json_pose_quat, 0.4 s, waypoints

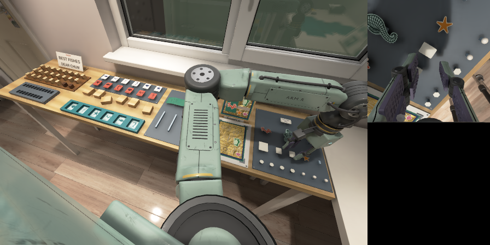R 650 -192 55, 1 2 -100, -76 -65 -2, 33. Base. Camera 224 35 544, 56 30 -77, 46 -89 0
{"arm": {"position": [0.650, -0.192, 0.055], "rotation": [0.012, -0.909, 0.417, 0.001], "gripper": 0.033}, "base": [0.000, 0.000, 0.000]}

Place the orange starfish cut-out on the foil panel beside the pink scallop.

{"arm": {"position": [0.672, -0.251, 0.040], "rotation": [0.003, -0.944, 0.331, 0.001]}}
